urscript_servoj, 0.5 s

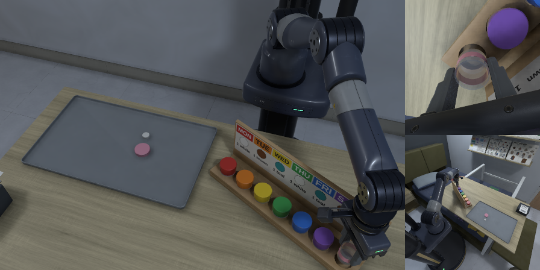R joints -25 67 34 0 78 -97, 649 278 73, 1 1 -100, -84 -54 -1, 40. Torso joints 505. Base. Camera 1119 117 871, -63 -24 -74, -34 94 -1
servoj([-0.4396, 1.1689, 0.5927, 0.0038, 1.3696, -1.6985])
rq_move(162)
set_torso([0.505])
set_base([0.000, 0.000, 0.0000])

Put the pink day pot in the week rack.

servoj([-0.4376, 1.1762, 0.6061, 0.0040, 1.3490, -1.7004])
rq_move(173)
set_base([0.000, 0.000, -0.0001])
